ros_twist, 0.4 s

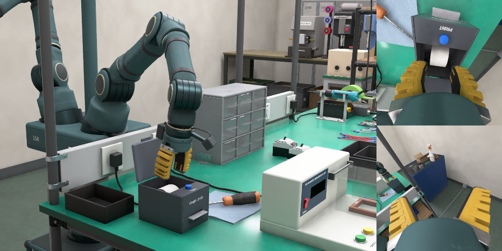R 412 -89 424, 65 69 -32, 72 -69 -4, 87. L 351 675 131, 0 -20 -98, 100 0 0, 46. Camera 1258 1426 517, -77 -60 -23, -61 79 1

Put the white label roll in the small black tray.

right_twist: {linear: {x: 0.000, y: 0.000, z: 0.000}, angular: {x: 0.00, y: 0.00, z: 0.00}}
right_gripper: {position: 0.087}
left_twist: {linear: {x: 0.000, y: -0.011, z: -0.034}, angular: {x: 0.00, y: 0.00, z: 0.00}}
left_gripper: {position: 0.044}
